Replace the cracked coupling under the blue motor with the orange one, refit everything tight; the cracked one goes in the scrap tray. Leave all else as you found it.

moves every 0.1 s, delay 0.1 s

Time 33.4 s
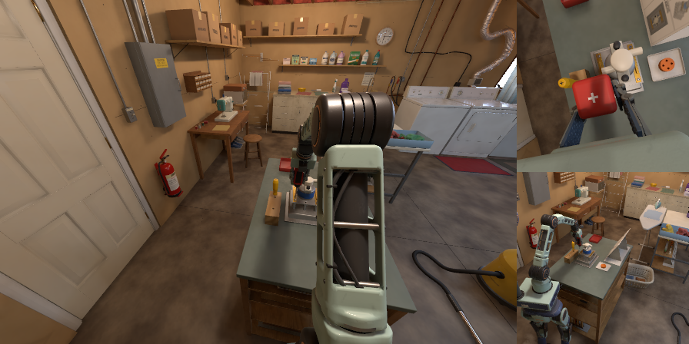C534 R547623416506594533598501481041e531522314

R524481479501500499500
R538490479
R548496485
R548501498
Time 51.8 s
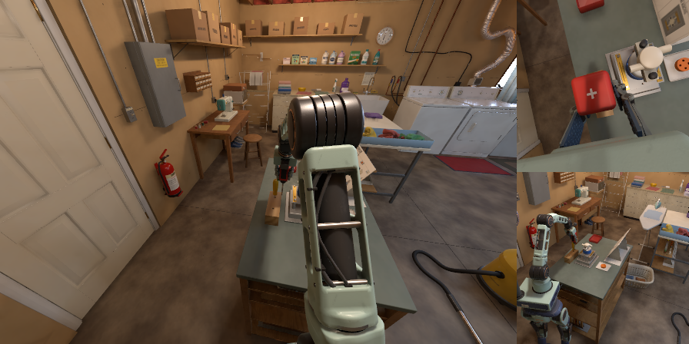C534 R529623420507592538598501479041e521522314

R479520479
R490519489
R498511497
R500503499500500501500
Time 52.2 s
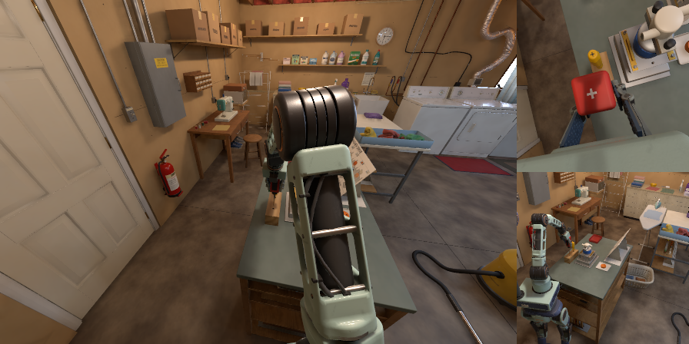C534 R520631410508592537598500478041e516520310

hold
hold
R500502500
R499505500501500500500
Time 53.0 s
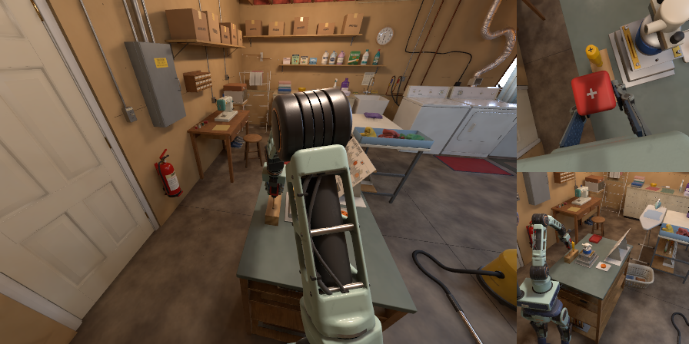C534 R519636410507592538598501478041e516521311

hold
hold
R500509500
R500519500
R500525499
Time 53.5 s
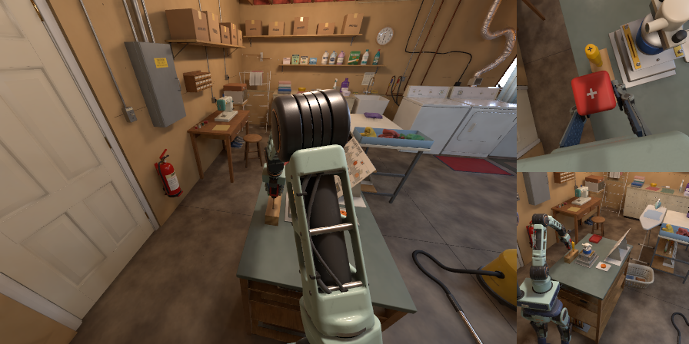C534 R519638410507592538598501478041e516522313

R500524499
R500519500
R500512500
R500505499
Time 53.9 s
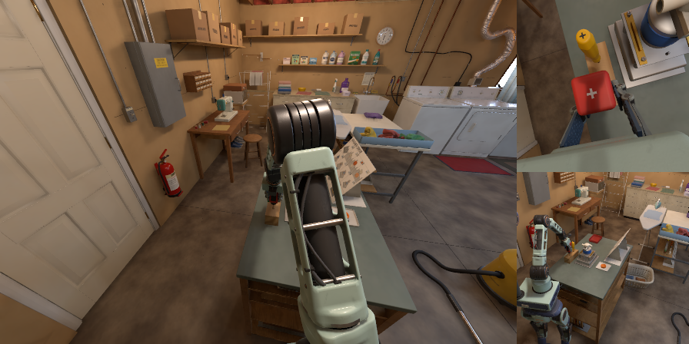C534 R519648410507592538598501478041e514526317

hold
hold
hold
R500499500500500500536
hold
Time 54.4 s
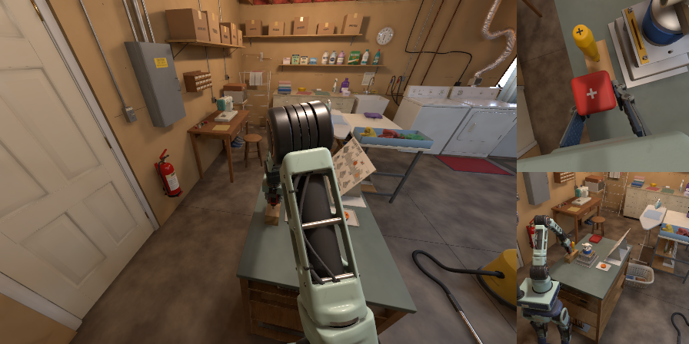C534 R519650410507592538598501478041e514526318

hold
hold
hold
hold
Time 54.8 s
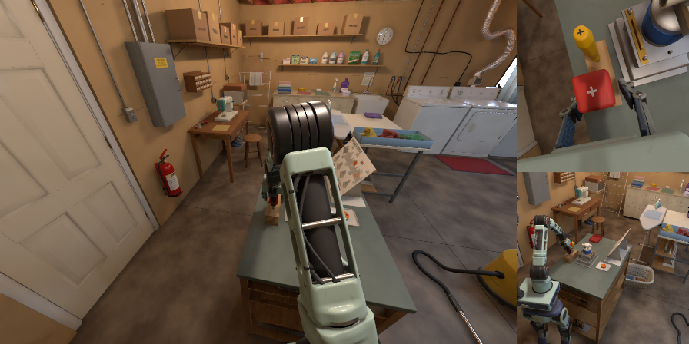C534 R519649410507592538598501478076e514526318

hold
hold
R500488500
R500474500
R500461499
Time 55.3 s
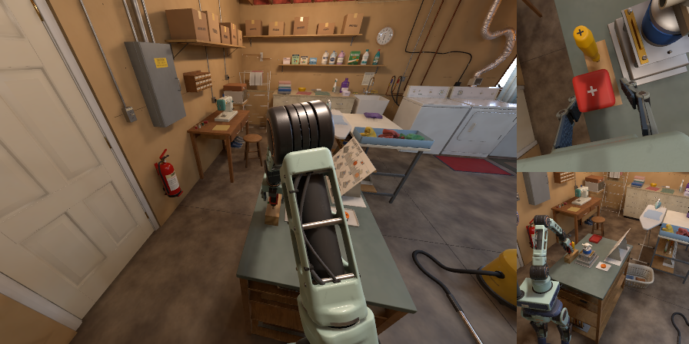C534 R519648410507592538598501478078e515525317

R501453500
R503451501
R507457501501500500540
R518471503511497500540
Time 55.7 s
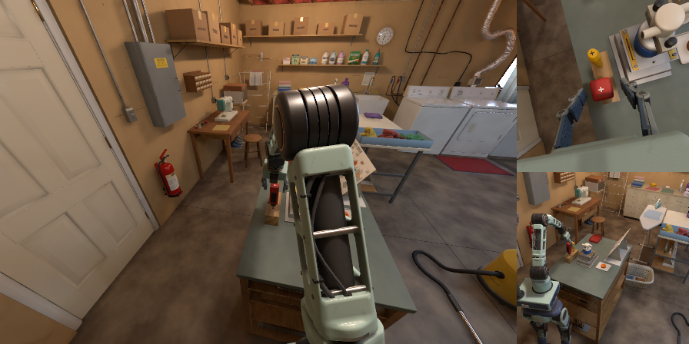C534 R520628410507592538598502478078e517519308

R530484504521495500540
R538493503526495499535
R544496504528497497500
R544497504528499495500
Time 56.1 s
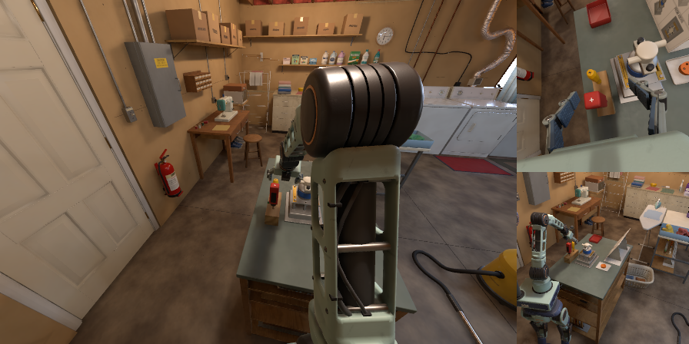C534 R531620412505579561599506485115e525513298

R543498504528501493500
R534498503523502493500
R526499502517502494500
R514499501509501497500
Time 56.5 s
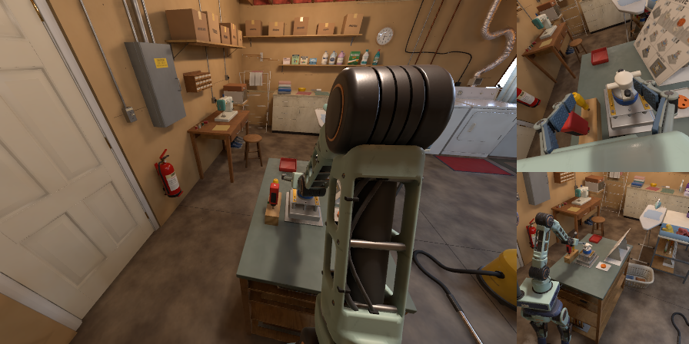C534 R549619413511549587599502486124e531514301

hold
hold
R500500500
hold
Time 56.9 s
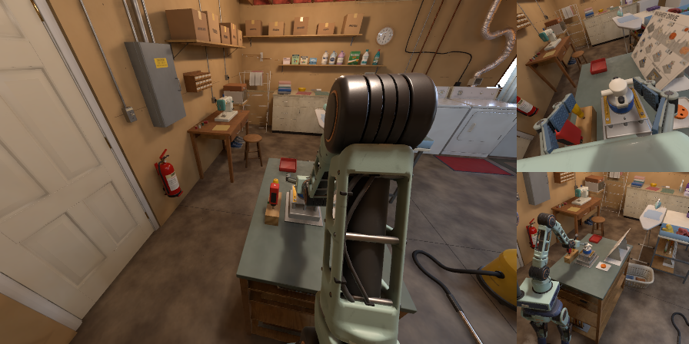C534 R553618413513541590599500486124e532515304

B498499502
B496497506
B494494510
B491492513
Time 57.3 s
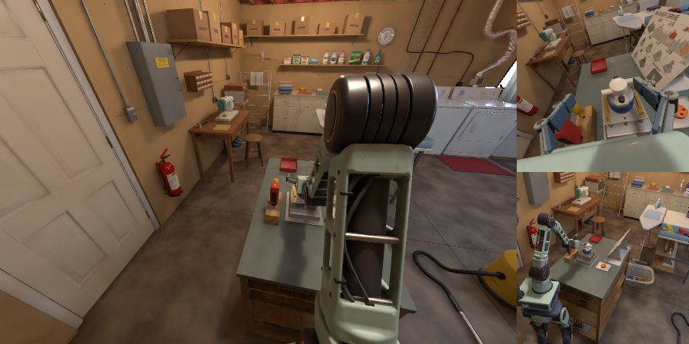C534 R553618413513541590599500485124e532515304

B488490517
B486487522
B484485526
B481483529
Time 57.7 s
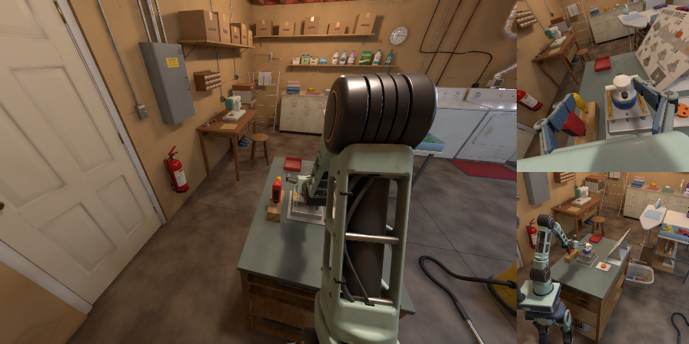C534 R553618413513541590599500485124e532515304

B478481532
R500499499 B477479535
B475477539
B472474543
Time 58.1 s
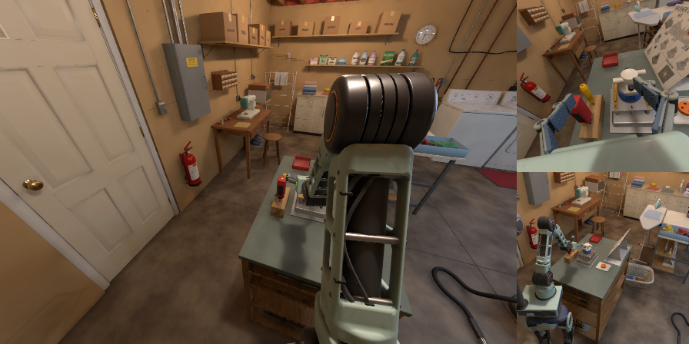C534 R553618413513541590599500485124e532515304

B470472545
B469471548
B468469552
B466467554
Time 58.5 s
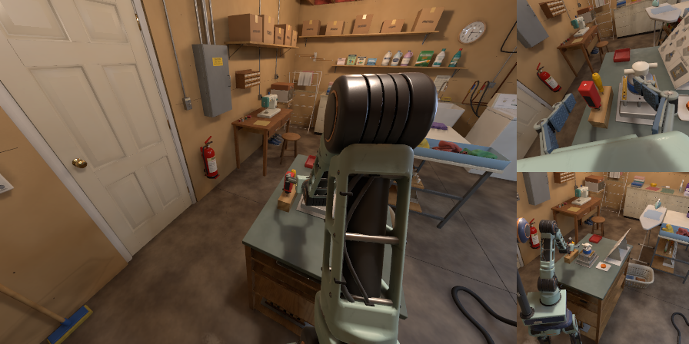C534 R553618413513541590599500485124e532515304

B464466556
B462464559
B461463561
B460462562
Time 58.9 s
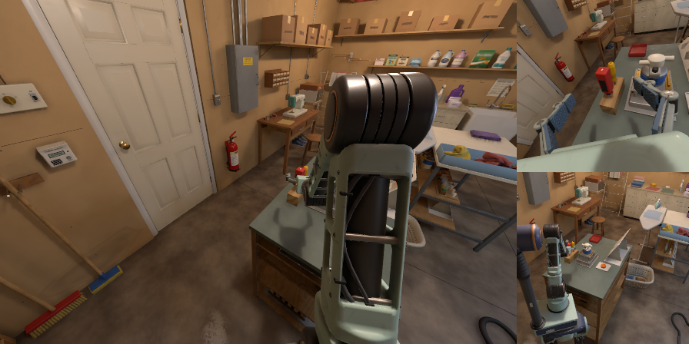C534 R553618413513541590599500485124e532515304

B460461563
B459460565
B458460567
B457459568
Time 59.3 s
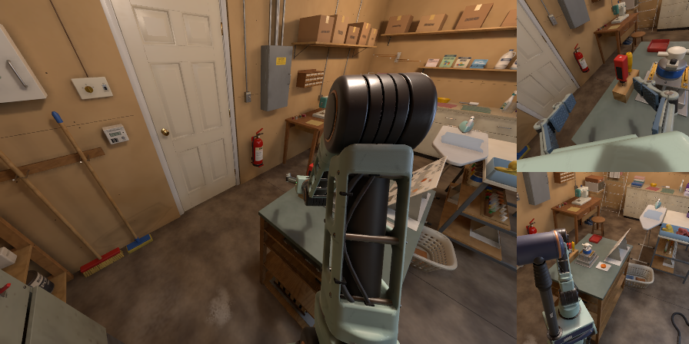C534 R553618413513541590599500485124e532515304

B457458568
B456457569
B456457570
B456457570
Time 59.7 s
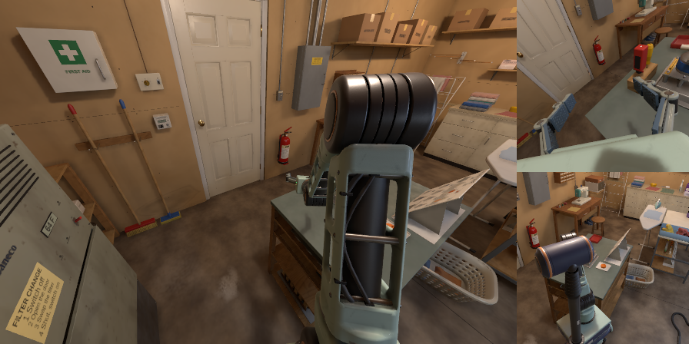C534 R553618413513541590599500485124e532515304

B457458569
B457458569
B456457569
B457459567
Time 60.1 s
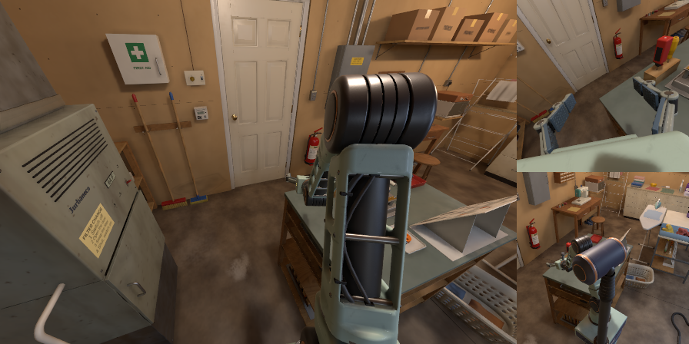C534 R553618413513542590599500485124e532515304

B458459567
B459460566
B459461564
B460462563
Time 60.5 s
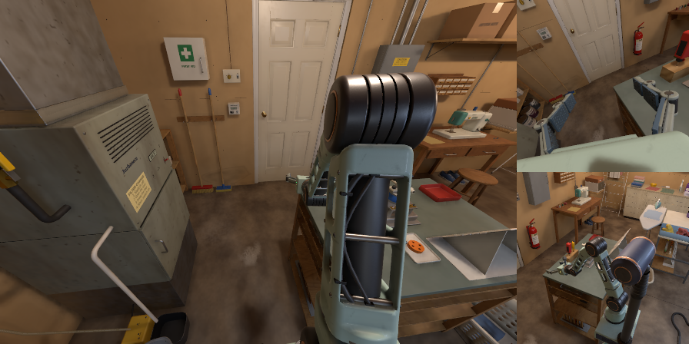C534 R553618413513541590599500485124e532515304

B462463561
B463465557
B464466556
B466467554
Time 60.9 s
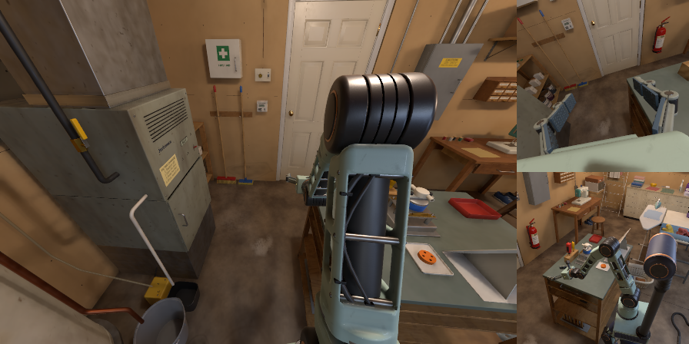C534 R553618413513542590599500485124e532515304

B468469551
B468471548
B471474544
B473475542
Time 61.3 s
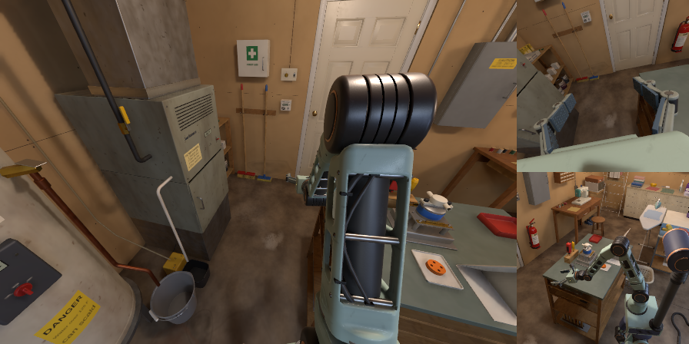C534 R553618413513541590599500485124e532515304

B476477538
B478480534
B479482532
B482484528
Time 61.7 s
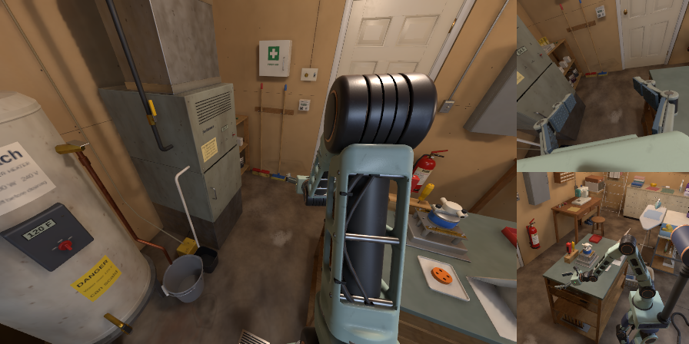C534 R553618413513541590599500485124e532515304

B484485524
B486488520
B489490517
B492493513
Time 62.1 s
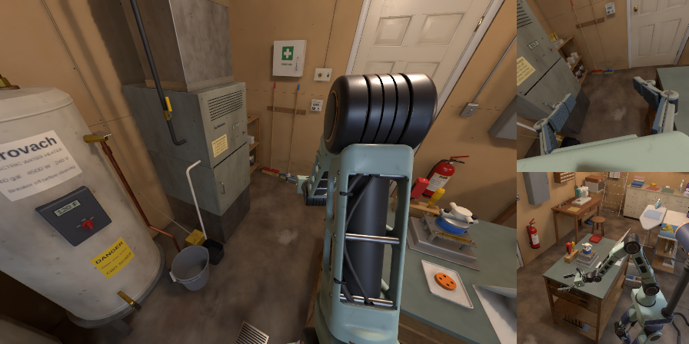C534 R553618413513541590599500485124e532515304

B494495509
B496497505
hold
hold
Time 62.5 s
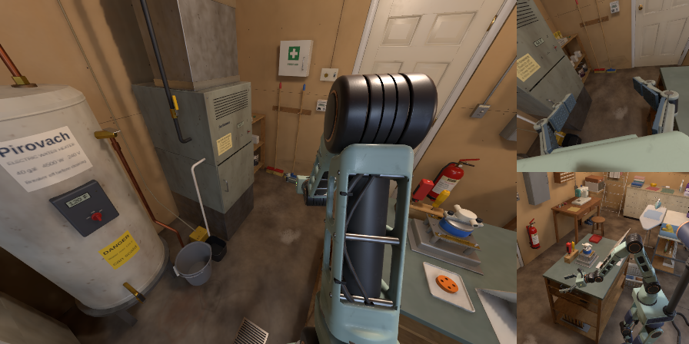C534 R553618413513541590599500485124e532515304

hold
hold
hold
hold
B499497499
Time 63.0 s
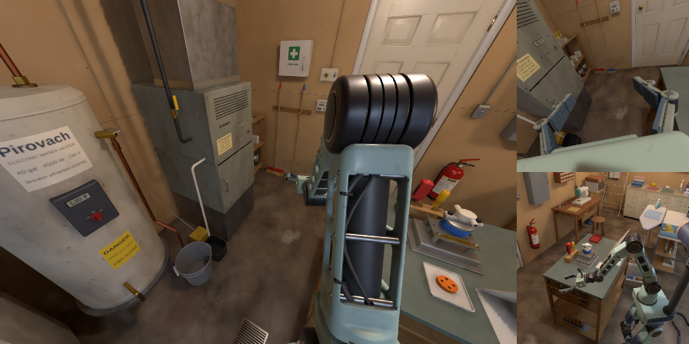C534 R553618413513541590599500485124e532515304

B498494497
B498491496
B497488495
B496485493
